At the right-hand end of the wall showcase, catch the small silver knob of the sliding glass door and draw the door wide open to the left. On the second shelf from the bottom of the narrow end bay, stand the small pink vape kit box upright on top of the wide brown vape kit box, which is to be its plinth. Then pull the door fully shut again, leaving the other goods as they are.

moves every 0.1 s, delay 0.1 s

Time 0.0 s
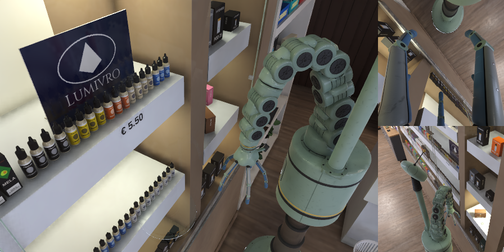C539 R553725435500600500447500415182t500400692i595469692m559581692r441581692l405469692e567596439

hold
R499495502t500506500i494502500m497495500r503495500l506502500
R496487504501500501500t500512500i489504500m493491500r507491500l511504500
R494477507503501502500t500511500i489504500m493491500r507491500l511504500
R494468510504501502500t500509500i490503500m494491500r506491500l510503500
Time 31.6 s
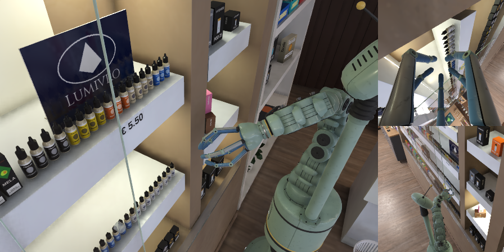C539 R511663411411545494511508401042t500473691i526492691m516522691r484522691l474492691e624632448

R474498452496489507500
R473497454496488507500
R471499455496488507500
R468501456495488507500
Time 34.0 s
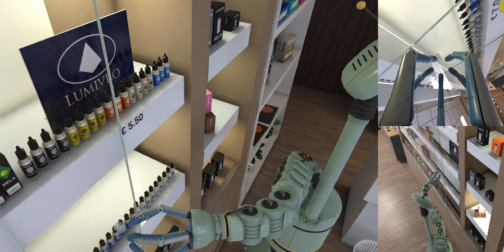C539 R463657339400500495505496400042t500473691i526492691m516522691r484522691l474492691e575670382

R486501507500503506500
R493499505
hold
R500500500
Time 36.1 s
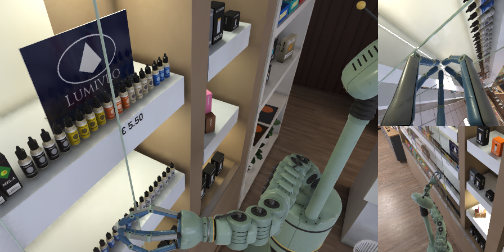C539 R457657342400493499502497400018t500485690i514496691m509513691r491512691l487496691e568679381

R501499505500501498500t500537479i447517464m469457467r532456466l550516465
R502499510500502496500t500541476i442519458m470459467r531457465l555518459
R506498517500503493500
R510497524500504491500t500539478m470458467r531456465
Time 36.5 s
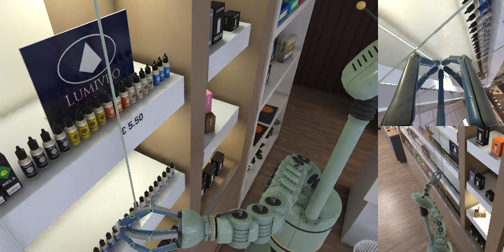C539 R458657343400497499502497400012t500487689i513496691m507510689r493510689l488496691e569677381

R514497530500505489500i442518457m469458466r532455464l555517459
R515497535499505488500
R517496539499505486500
R518496543500504485500i441518456r531455465l555517459
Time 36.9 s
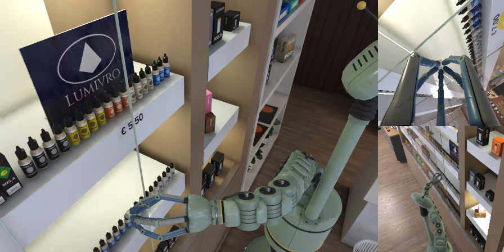C539 R464657352401512502498497400012t500488689i513496691m507509690r493510689l488496690e576665385

R521496547500503484500t500537479i441518456m469457464r531455465l555517459
R523496552499501484500i441518455r531455465l555517459
R524496555499499485500t500536479i443518459m468455460r533454463l553517461
R525497556499499486500
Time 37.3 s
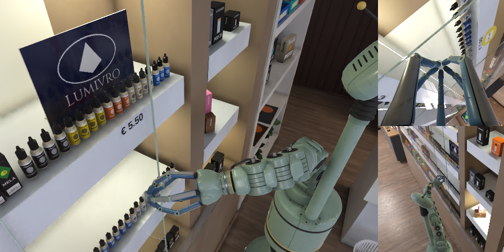C539 R474656368405531501498498400009t500491688i512496691m506508690r492511689l488496690e586649397

R520500553499499488500t500528484i450516465m479471476r528461469l546515468
R523500542499499492500t500530483i450516464m478470474r529459467l548515467
R530497544500501495500t500490506i503499503m508510508r497505504l495498504
R526499546500502496500t500493506i500500503m506508508r499502504l497499504
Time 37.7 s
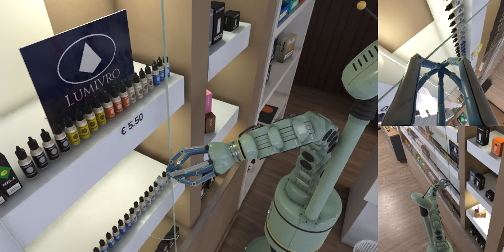C539 R485656389409542498500497400000t500494686i507498689m499498684r496506688l493498688e597636416

R527500543500502497500t500495504i498501502m505507507l499500503e526488537
R529499544500502498500t500503501i494502500m503504505r502497501l503501501
R523500539500502498500t500506499i493502498m499498501r504495499l504501500
R513499522t500505500i493502498r504494499l505502500
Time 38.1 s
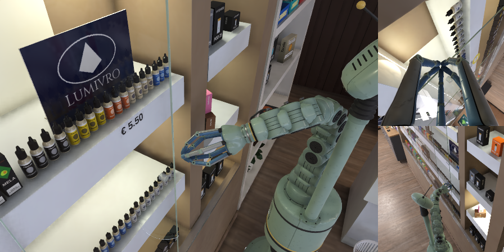C539 R497656408410544500498496400005t500490692i509497693m503505691r494509693l491497692e610631432

Rt500506500r505494499l506502500
hold
R501500499500499500500t500500499i500500498m502503500r500499498l499500499
R505499495500494501500t500494499i505498498m506508500r497504498l493498498
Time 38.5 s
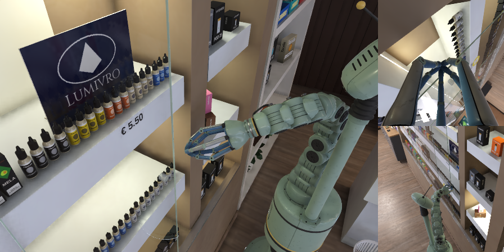C539 R499656411411545501497497400003t500492693i509497694m503504692r495508694l493498693e614631436

R507499489500489501500t500488498i510497498m509512500r494508498l488496498
R506498481500485501500t500485499i514495499m510514500r491512499l484495499
R503498477500485501500t500487500i513496500m508511500r492511500l487496500
R500499479500488501500r495507500
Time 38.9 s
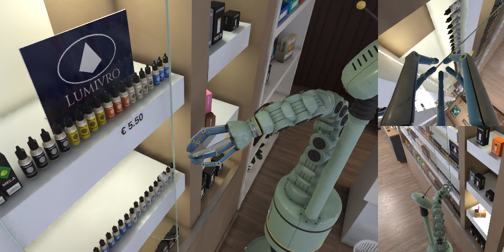C539 R501656404411543486514497401031t500478691i520493691m513518692r487517692l479493691e615631442

R498499484500492501500
R499499492
hold
hold
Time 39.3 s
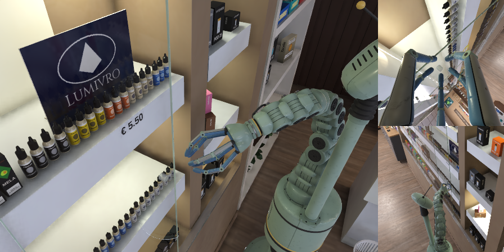C539 R501655398412543478523497403042t500473692i526492692m516522692r484522692l474492691e612631445

hold
hold
R500500500e498501503
Re494502508
Re491503511
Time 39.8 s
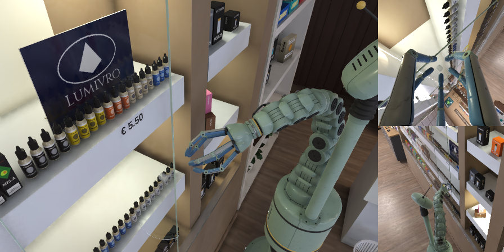C539 R501655398412542478523497403042t500473692i526492692m516522692r484522692l474492691e612631445

Re490504511
Re489505510
Re489506510
Re488506509
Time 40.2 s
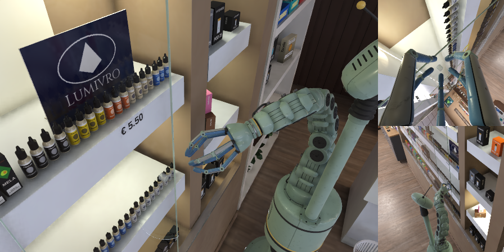C539 R501655398412542478523497403042t500473692i526492692m516522692r484522692l474492691e608633450

Re487507509
Re487508508
Re486508507
Re485509506
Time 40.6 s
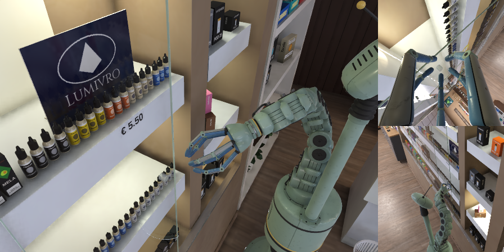C539 R501655398412542477524497403042t500473692i526492692m516522692r484522692l474492691e602636454

Re485510505
Re485510503
hold
hold
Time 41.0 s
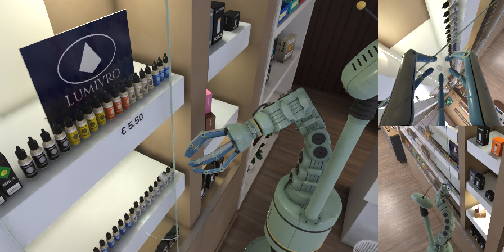C539 R501655398412542477524497403042t500473692i526492692m516522692r484522692l474492691e596640457

hold
R498502495499500505500
R495504491497500510500
R494506488497500512500e501512501
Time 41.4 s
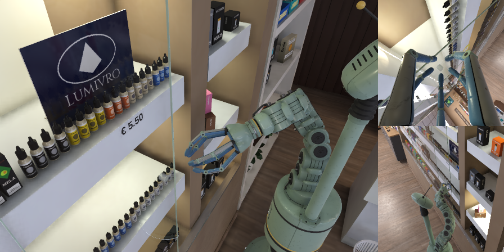C539 R500655398411540478523497403042t500473692i526492692m516522692r484522692l474492691e596641457

R494506486497501513500
R494505485496502513500
R493505484497503512500
R491505482497506512500
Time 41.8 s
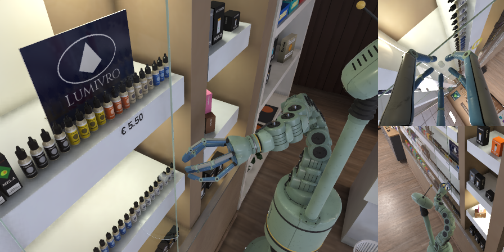C539 R497656392405522479521497402042t500473692i526492692m516522692r484522692l474492691e597644454

R491506479498508512500
R490504477498511511500e491507450
R488501479499514508500e489508442
R487499480499514505500
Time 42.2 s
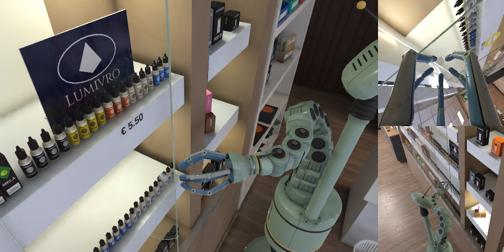C539 R493657385401505490510497401042t500473692i526492692m516522692r484522692l474492691e596646438

R487499486500514502500
R486500495500512499500
R484500500500509498500
R485500505500506498500
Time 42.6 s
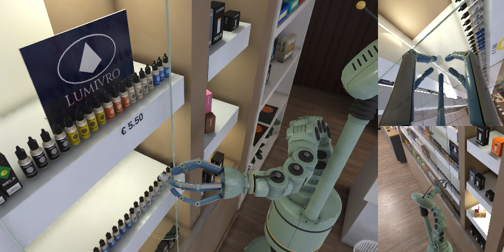C539 R487657380400502509491497400042t500473692i526492692m516522692r484522692l474492691e592649417

R488499506
R494500505500501500500
hold
hold
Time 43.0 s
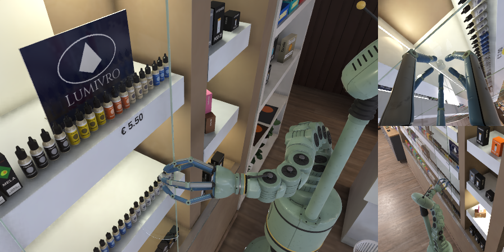C539 R482657382401504514486496401041t500474691i526492692m516522692r484522692l474492691e590649413

Rt500499500
hold
R499500500t500505500i495502500m497496500r503496500l505501500
R498500501t500504500
R498500501t500504500i495502500m497496500r503496500
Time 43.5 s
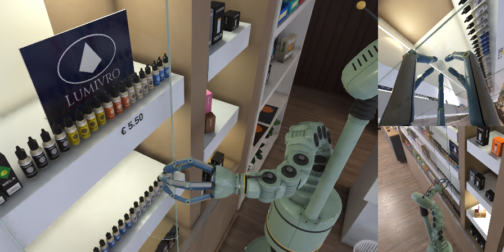C539 R482657382401503514486497401037t500476691i524492692m515520692r485520692l476492691e590650413

R498500501t500505500i495502500m497495500r503496500l505502500
R498500501i495502500m497496500r503496500
R498500501t500504500i495502500m497495500r503496500l505502500
Rt500504501i495502500m497495500r503496500l505502500
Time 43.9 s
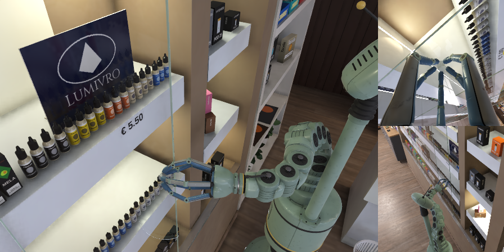C539 R481657383401504514486497401024t500483691i517494692m511515692r489515692l482494691e589650413

R499500501i495502500m499499500r503496500l505502500
Rt500498500i499500499r503495499l505502500
Rr501499499l505502500
Rt500518493i476508489m484478489r514480489l521507490
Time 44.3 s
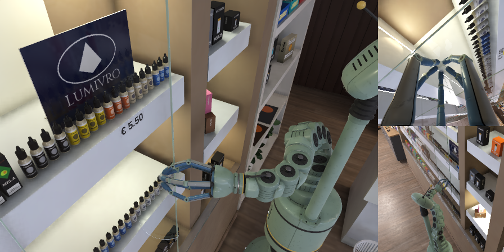C539 R481657383401503514486497401022t500484691i516495692m511515693r491513692l486496692e589650413

R499500502t500535484i454515474m471461474r527463474l542514474
R501500505t500539479i447517466m467454465r532456466l550516465
R504500509t500541476i444518461m464451460r535452461l553517462
R509500515500501499500t500542476i442519459m463449457r536451458l554518460
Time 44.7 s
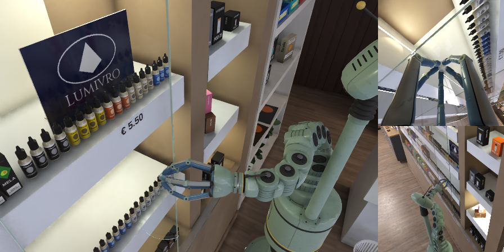C539 R481657383401503514486497401017t500488690i514496691m510514692r491512691l489496691e589649414

R513500522t500541476m462449456r536450457l554518460e504496521
R517500528499502498500t500540477i443519459m462448456l554518460e505496528
R519499531t500538478i444519460r537450458l552518462
R521500534499501498500i444519460m461448456r537449456l552518462
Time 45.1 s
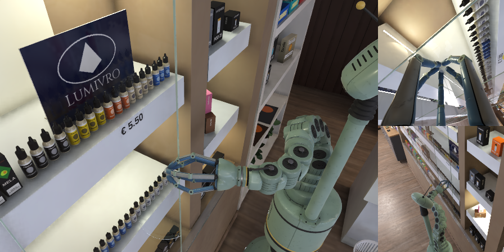C539 R485657391401505515484497401016t500491689i512496690m511515692r491513692l490497690e591648421

R523499538499501498500i444520460m461448456r538449456l552519463
R525499542499502498500i444520460m461448456r538449456l551519463e513496542
R527499545i445520460m460448456r538450457l551520463e514499546
R529499548499501498500t500537478i445520460m460448455r538450456l551520463e517500548
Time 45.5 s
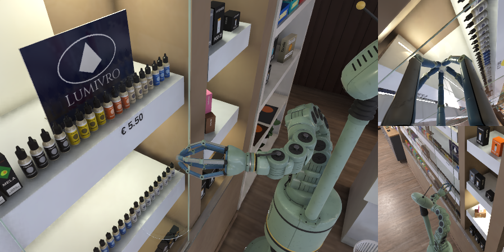C539 R494657405402506516484497401016t500491689i512496690m511515692r491513692l490497690e596646436

R529499549i445521460m460448455r539449455l551520463e520501548
R529499548499501498500i445521460m460448455r539450456l550521463e521503548
R528500547i445521459m460449455r539450455l550521463e522505546
R528500546499501498500i445522460m459449455r539449455l550521464e524506544
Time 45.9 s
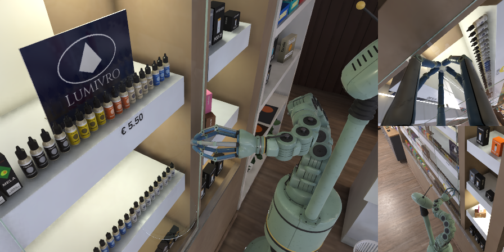C539 R506656424402507517483497401016t500491689i512496690m511515692r491513691l490497690e604647456

R528499546i445522460m460449455r539450455l550522464e527508542
R528499547499502498500i445522460m459449455r539450456l550522464e530509540
R528499547499502498500i445522460m459449456r539450455l549522464e532510537
R529499548499502497500t500536479i445522460m459449455r540450455l549522464e535511536
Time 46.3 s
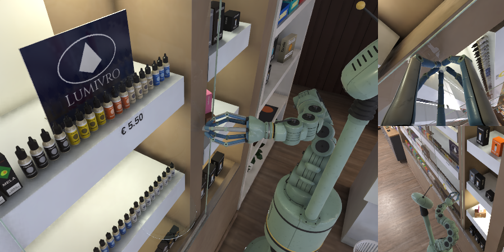C539 R517656442402509517482497402016t500491689i512496690m511515692r491513691l490497690e616650473

R528499548499503497500i446523460m459449454r540450455l549522464e538512532
R528500547499503497500i446523460m459449455r540450454l549523465e542512526
R527500546499504497500i446523460m459449455r540450454l549523465e546512518
R527500546499505497500i446523460m459449455r540450455l548523465
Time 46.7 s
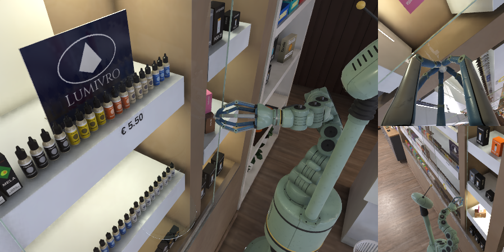C539 R529656460403512520480497402016t500491689i512496691m511515692r491513691l490497690e632655486

R528500546499506496500t500535480i446523460m459449455r539451457l548523466e548507504
R527500546498507496500i446523460m459449455r539452457l548523466e547505497
R527500545498507496500i446524460m458449454r539452457l548523466e545504490
R527500546498507495500i446524459m458449454r539452457l548523466e541503488
